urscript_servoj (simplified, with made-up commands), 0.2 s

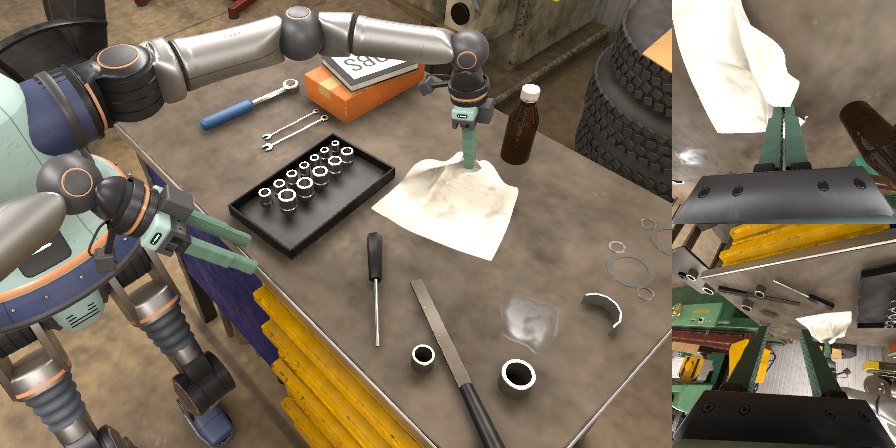R joints 95 1 -82 104 -118 64 -138, 382 206 1081, 38 63 -68, -90 41 -12, 44. L joints 86 81 -91 45 95 -78 -13, 364 717 928, 14 5 -99, -41 91 -1, 2. Torso joints 348. Camera 843 5 1651, -53 42 -73, 65 76 -4
right: servoj([1.6602, 0.0139, -1.4377, 1.8118, -2.0656, 1.1127, -2.4087])
right: rq_move(115)
left: servoj([1.5069, 1.4191, -1.5852, 0.7894, 1.6605, -1.3618, -0.2189])
left: rq_move(247)
set_torso([0.348])

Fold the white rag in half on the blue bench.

right: servoj([1.6428, 0.0270, -1.4455, 1.8556, -2.1495, 1.1103, -2.3222])
left: servoj([1.6744, 1.3125, -1.5768, 0.7055, 1.5100, -1.6045, -0.1491])
left: rq_move(255)
